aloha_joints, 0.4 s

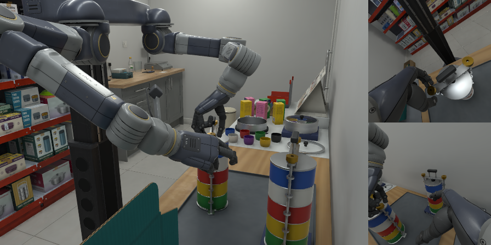R joints 79 95 -125 94 0 35 126, 447 -259 288, -8 71 -70, 98 20 9, 96, tips 15 -12 123, 23 106 124, 6 106 125, -10 40 66, -21 39 59. L joints -3 83 -89 63 113 -95 -104, 396 -70 284, 11 2 -99, 98 17 11, 30, tips 15 -25 124, 23 -69 125, 6 -69 125, -10 -41 66, -21 -39 59. Torso joints 780. Base. Camera 660 -882 575, -38 88 -29, 92 39 -2
[-0.049, 1.449, -1.554, 1.095, 1.973, -1.657, -1.812, 0.31, 0.015, -0.025, 0.124, 0.023, -0.069, 0.125, 0.006, -0.069, 0.125, -0.010, -0.041, 0.066, -0.021, -0.039, 0.059, 1.386, 1.660, -2.187, 1.637, 0.001, 0.607, 2.191, 1.00, 0.015, -0.012, 0.123, 0.023, 0.106, 0.124, 0.006, 0.106, 0.125, -0.010, 0.040, 0.066, -0.021, 0.039, 0.059, 0.780, 0.000, 0.000, 0.000]

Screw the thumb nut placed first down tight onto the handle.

[-0.033, 1.494, -1.535, 1.119, 2.011, -1.675, -1.775, 0.33, 0.015, -0.024, 0.124, 0.023, -0.070, 0.125, 0.006, -0.070, 0.125, -0.010, -0.041, 0.066, -0.021, -0.039, 0.059, 1.386, 1.652, -2.184, 1.636, -0.003, 0.611, 2.182, 0.83, 0.015, 0.005, 0.124, 0.023, 0.090, 0.125, 0.006, 0.094, 0.125, -0.010, 0.040, 0.066, -0.021, 0.039, 0.059, 0.781, 0.000, 0.000, 0.000]
